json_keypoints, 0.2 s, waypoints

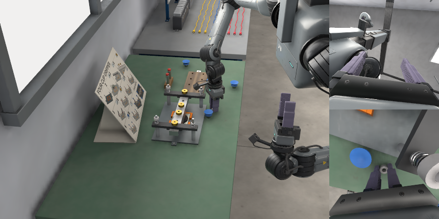R 274 -366 20, 0 0 -100, 25 -97 0, 21. L 176 294 479, -10 -30 95, 20 93 32, 94. Base. Camera 585 1337 1191, -4 -83 -56, -100 7 -4
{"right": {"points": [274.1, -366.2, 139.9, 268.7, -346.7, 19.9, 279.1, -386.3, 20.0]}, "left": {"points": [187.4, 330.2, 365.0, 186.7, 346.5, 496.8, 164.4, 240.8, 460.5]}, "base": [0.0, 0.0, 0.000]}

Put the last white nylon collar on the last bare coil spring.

{"right": {"points": [279.6, -357.5, 177.2, 277.1, -348.2, 57.2, 282.1, -367.5, 57.3]}, "left": {"points": [187.4, 330.0, 365.0, 186.7, 346.3, 496.9, 164.4, 240.6, 460.6]}, "base": [0.1, 0.0, 0.000]}
